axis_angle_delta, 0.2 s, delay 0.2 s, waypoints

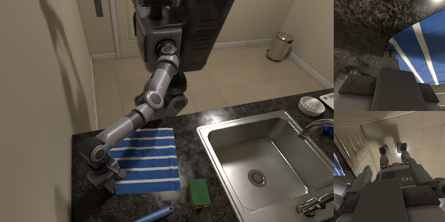R 340 22 1275, 0 0 -100, 0 -100 0, 94. L 403 729 926, -12 22 -97, -83 -56 -2, 3. Camera 346 1049 1677, -24 -63 -74, -96 28 7

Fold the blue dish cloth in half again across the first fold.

right position: 0.0 0.1 0.0; rotation: -0.97 0.24 0.00 0.1
left position: -0.3 -0.2 -0.3; rotation: -0.54 0.82 0.17 0.9; gripper: 0.3
